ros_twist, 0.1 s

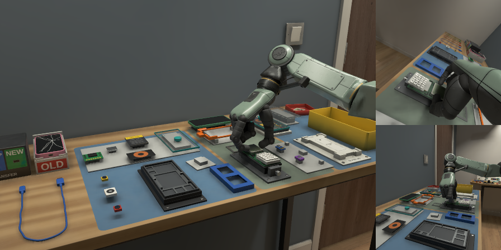R 140 432 37, -12 -14 -98, -75 66 0, 17, tips 22 31 129, 24 80 131, 8 54 76, -13 52 68. Base. Camera -693 214 408, 85 42 -33, 44 -90 -1

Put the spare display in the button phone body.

twist: {linear: {x: -0.001, y: -0.001, z: -0.013}, angular: {x: 0.00, y: 0.00, z: 0.00}}
gripper: {position: 0.001}
thumb: {thumb_x: 0.000, thumb_y: 0.000, thumb_z: 0.000}
index: {index_x: 0.000, index_y: 0.000, index_z: 0.000}
middle: {middle_x: 0.000, middle_y: 0.000, middle_z: 0.000}
ring: {ring_x: 0.000, ring_y: 0.000, ring_z: 0.000}
cmd_vel: {linear: {x: 0.000, y: 0.000}, angular: {z: 0.00}}
